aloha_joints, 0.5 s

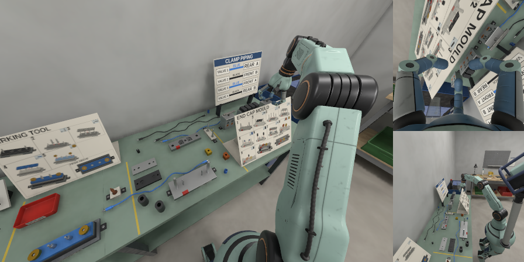R joints 35 36 52 9 81 -47, 539 -338 295, 15 2 -99, 97 20 15, 42, tips 0 -29 133, 25 15 132, -25 15 132. Torso joints 298. Base. Head -15 45. Camera 50 189 673, 68 -18 -71, -26 -97 0
[0.614, 0.628, 0.902, 0.163, 1.412, -0.826, 0.30, 0.000, -0.029, 0.133, 0.025, 0.015, 0.132, -0.025, 0.015, 0.132, 0.298, 0.000, 0.000, 0.000, -0.260, 0.785]

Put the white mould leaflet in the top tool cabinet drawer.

[0.560, 0.751, 0.793, 0.049, 1.498, -0.757, 0.22, 0.000, -0.025, 0.133, 0.021, 0.013, 0.133, -0.021, 0.013, 0.133, 0.298, 0.000, 0.000, 0.000, -0.260, 0.785]
